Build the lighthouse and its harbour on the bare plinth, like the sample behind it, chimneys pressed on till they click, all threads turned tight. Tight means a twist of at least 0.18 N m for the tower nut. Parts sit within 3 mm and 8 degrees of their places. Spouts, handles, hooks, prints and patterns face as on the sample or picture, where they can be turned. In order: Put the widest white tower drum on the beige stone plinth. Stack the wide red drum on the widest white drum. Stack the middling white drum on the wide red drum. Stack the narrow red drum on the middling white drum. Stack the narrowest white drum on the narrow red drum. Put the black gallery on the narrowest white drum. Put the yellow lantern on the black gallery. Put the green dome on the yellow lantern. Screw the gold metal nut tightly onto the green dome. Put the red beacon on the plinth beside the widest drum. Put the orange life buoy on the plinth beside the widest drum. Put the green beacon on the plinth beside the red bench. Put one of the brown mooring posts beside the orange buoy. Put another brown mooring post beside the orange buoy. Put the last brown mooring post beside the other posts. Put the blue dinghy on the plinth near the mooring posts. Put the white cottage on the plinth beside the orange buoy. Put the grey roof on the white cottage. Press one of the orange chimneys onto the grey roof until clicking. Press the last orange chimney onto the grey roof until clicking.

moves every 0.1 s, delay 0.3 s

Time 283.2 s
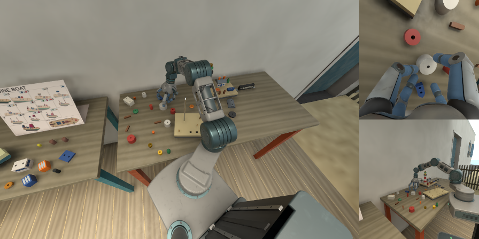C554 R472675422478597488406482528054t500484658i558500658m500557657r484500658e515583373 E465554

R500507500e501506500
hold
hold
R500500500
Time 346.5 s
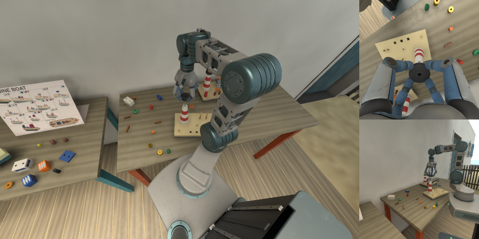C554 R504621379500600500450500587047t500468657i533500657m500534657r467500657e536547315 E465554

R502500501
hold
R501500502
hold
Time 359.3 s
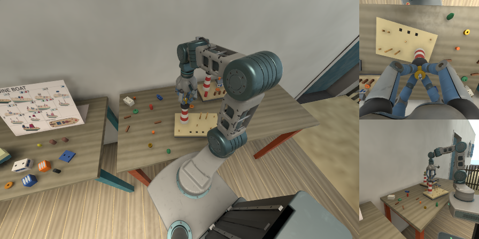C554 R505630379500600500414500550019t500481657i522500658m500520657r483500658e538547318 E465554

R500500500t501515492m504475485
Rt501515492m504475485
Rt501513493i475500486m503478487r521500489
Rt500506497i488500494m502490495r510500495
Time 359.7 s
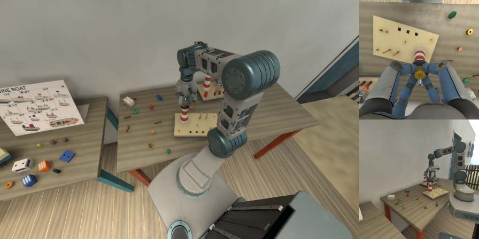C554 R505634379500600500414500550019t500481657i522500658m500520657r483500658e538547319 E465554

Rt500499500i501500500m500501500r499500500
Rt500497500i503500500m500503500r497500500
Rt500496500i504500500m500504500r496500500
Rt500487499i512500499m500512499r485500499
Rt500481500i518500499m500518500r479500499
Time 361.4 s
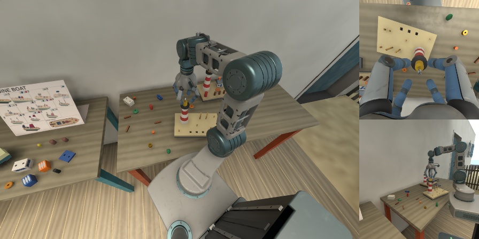C554 R504624380500600500412500548061t500460657i540500658m500540657r460500657e538547318 E465554

hold
hold
R500500500
Rt500496502i507500502m500504502r492500502
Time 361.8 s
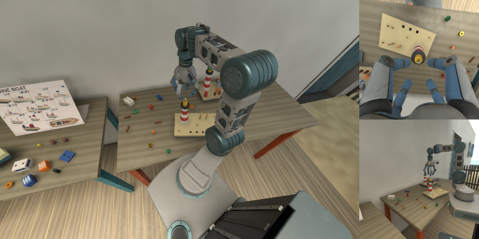C554 R503618382500600499410500544061t500460657i540500658m500540657r460500657e537547319 E465554

Rt500481505i532500504m500519505r468500504
Rt500467504i557500497m500537504r443500497
Rt500458499i568500483m500541500r432500484
Rt500465495i554500478m500536495
Ri525500487m500522495r469500482
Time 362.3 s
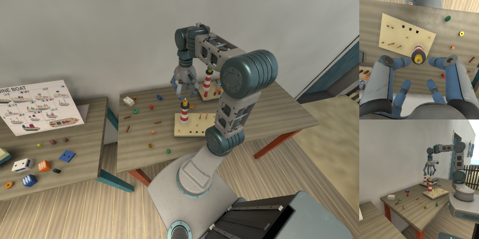C554 R503618382500600499410500544073t500454660i549500660m500546659r451500660e537547319 E465554

Ri512500492r484500488
Ri507500494
Rt500502500m500498500
R494504506500495500500t500512500m500488500
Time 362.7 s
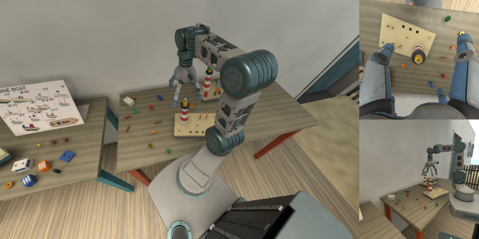C554 R503618382500600499410500544160t500409658i617500644m500589659r385500645e537547319 E465554

R486510515500488500500t500512500e491504518
R475517523500480500500t500511500i501500499m500489500e484507528
R466523526501473500500t500511500m500490500
R457527524501469500500t500512500m500489500
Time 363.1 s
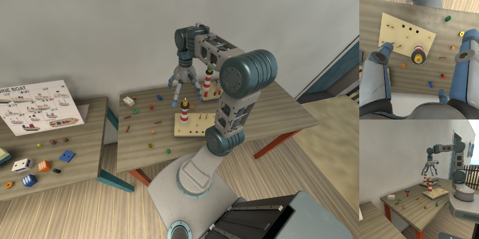C554 R501619384500600499408500539152t500414658i623500639m500586658r376500638e534548323 E465554

R451530520501468500500t500511500m500490500
R449530515501468500500t500511500m500490500
R448530511501468501500t500511500m500490500
R448530509501467501500t500511500m500490500
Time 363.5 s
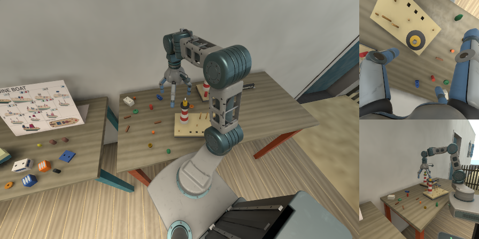C554 R485630394500600499400500499125t500429658i624500638m500573658r376500638e522553337 E465554

R448530507501467501500t500512500m500490500
R448530506501467500500t500512500m500489500
R449529506501467500500t500512495m500489499e461525518
R448529507501468501500t500512484m500488500
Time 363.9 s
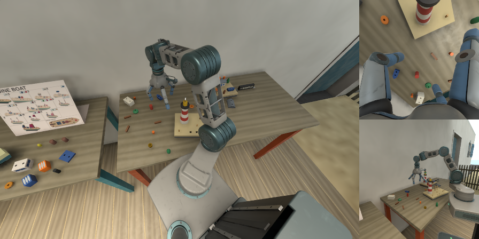C554 R463643399500600499412500452100t500443658i624500638m500562658r376500638e506559348 E465554

R448530507501468501500t500511477m500488490
R447531506501468501500t500507483m500488482
R446532506501468501500t500504488m500487472
R452531506501472501500t500502499m500493493
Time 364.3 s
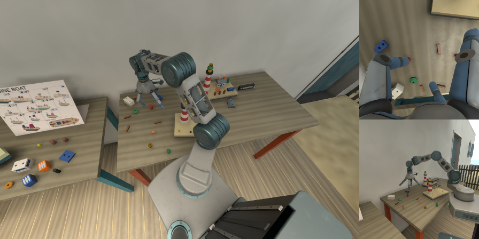C554 R444654402501600499440500420074t500457652i624500638m500551658r376500638e493568354 E465554

R459531505501477501500t500501497m500502502
R471528504501484501500t500501499m500500499
R483524503501491501500t500505496i498500502m500491492r503500502
R493515502501496501500t500508495i495500505m500483486r506500505
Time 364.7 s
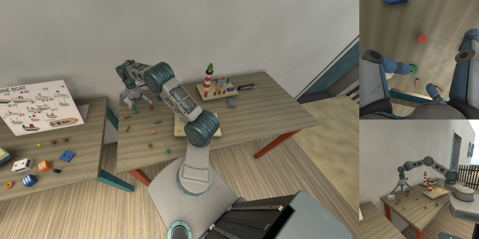C554 R422668405501600499483499402051t500465633i624500638m500535636r376500638e474581361 E465554

R498505500t500499499i500500499m500500494r499500499
Rt500497499
Rm500508498
hold
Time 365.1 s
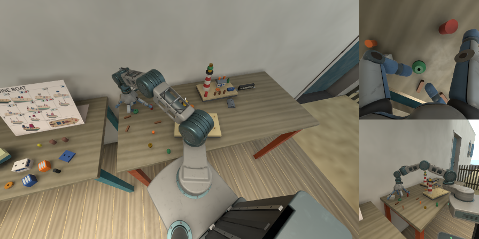C554 R413678406500600499499499400040t500470630i622500640m500529633r379500640e466589363 E465554

hold
R500500500
hold
hold
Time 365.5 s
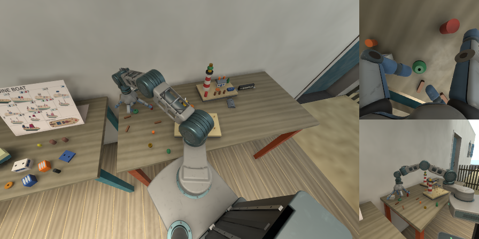C554 R413678406500600500499500400048t500467629i624500638m500533629r376500638e466589363 E465554

R500508500
R501519500
R501524500
R501524500
R500518500e497513503
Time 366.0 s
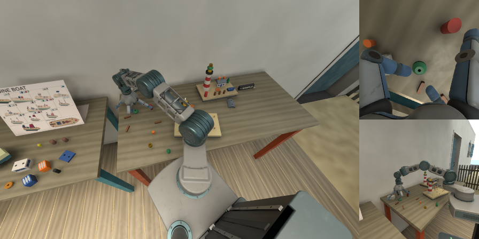C554 R413681406500600500499500400048t500467629i624500638m500534628r376500638e466589363 E465554

R500512500e500510501
R500506500
Ri501500499
Ri501500499r501500501
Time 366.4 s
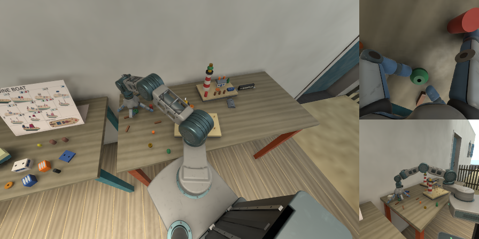C554 R413690406500600500499500400048t500467629i624500638m500534628r376500638e464595364 E465554

R501502500
R501502500t500502499i498500501m500498499
Rt500505499i498500502m500495499
Rt500505499
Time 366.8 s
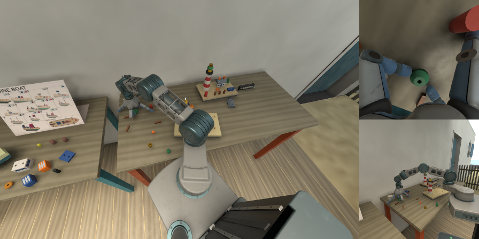C554 R413690406500600500499500400048t500467629i626500636m500534628r375500637e464596364 E465554

Rt500505500m500495500
Rt500505500m500495500
Rt500505500m500495500
Rt500505500m500495500
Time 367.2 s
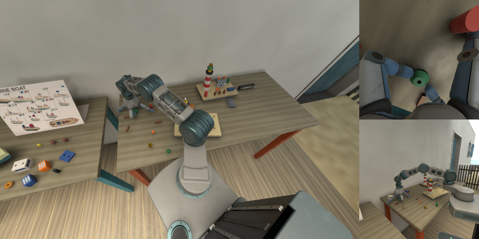C554 R413690406500600500499500400038t500472628i626500636m500529627r375500637e464596364 E465554

Rt500505500m500495500
Rt500501499m500498499
Rt500502497i496500504m500496496r505500505
Ri493500507m500495495r506500506
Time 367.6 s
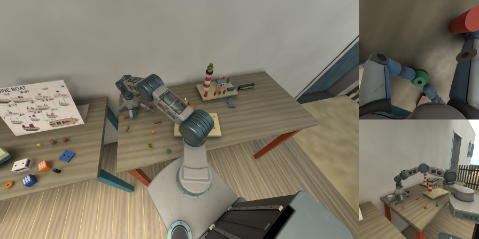C554 R413690406500600500499500400030t500476628i626500636m500526628r375500637e464596364 E465554

Rt500504497
Rr507500507
Ri493500507r508500506
hold
hold
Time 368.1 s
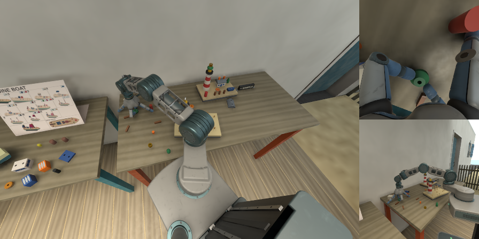C554 R413690406500600500499500400030t500476628i625500638m500525628r376500639e464595364 E465554

R503491500
R507478500t500503498i492500506
R518465499i492500506r507500505
R529459499i493500505m500494496r507500505
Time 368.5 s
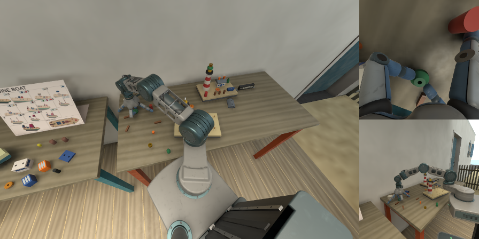C554 R413690406500600500499500400030t500477628i624500639m500526628r378500639e464595364 E465554

R540460499i493500505r507500505
R547464499i493500505r507500505
R551466498i493500505r507500504
R552467497i493500504r507500504
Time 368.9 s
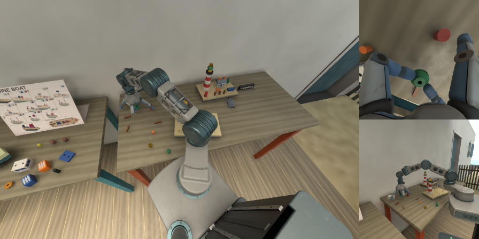C554 R423674406499600501499501400030t500477628i613500647m500526628r388500647e476581361 E465554

R552467495r507500504
R551467493
R550467490i497500502r505500503
R550468487i496500502r504500502e540480478
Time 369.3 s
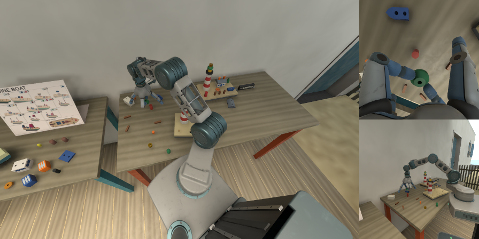C554 R442662405499600501499501400030t500477628i606500652m500526628r395500651e490571357 E465554

R549467484e540482475
R548467481499500499500i499500500
R546467478i499500500
R545468475i498500501
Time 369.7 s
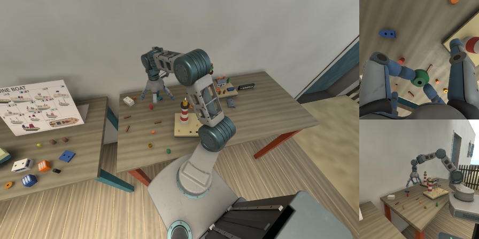C554 R464648401499600501499501400030t500477628i601500655m500526628r401500655e509561348 E465554

R545469474
R542470475
R537476477
R533483480
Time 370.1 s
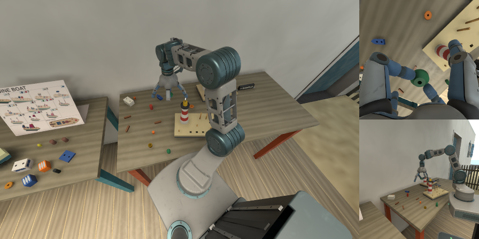C554 R486632390499600501499501400030t500477628i598500656m500526628r402500655e529551330 E465554

R524495486
R515506491
R506507496
hold
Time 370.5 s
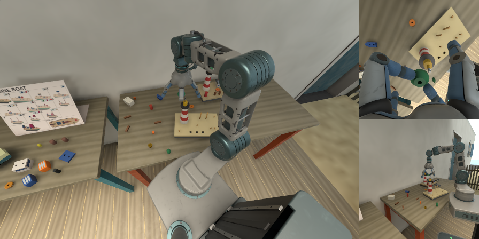C554 R502623381499600501499501400030t500477628i597500656m500526628r402500655e539548318 E465554

R500500500
hold
hold
R500501501
R499503501
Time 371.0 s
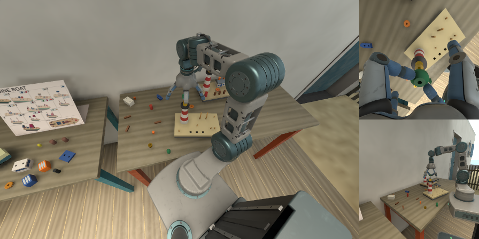C554 R504625379500600500499500400030t500477628i597500656m500526628r402500655e540548317 E465554

R499504501
R499504500
R500505500500500501500
R500505500
R500504500
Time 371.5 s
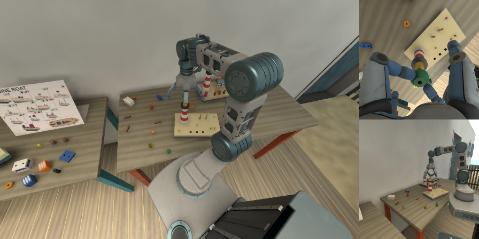C554 R504626379500600500499500400030t500477628i597500656m500526628r402500655e539548318 E465554

hold
R500500500
hold
hold
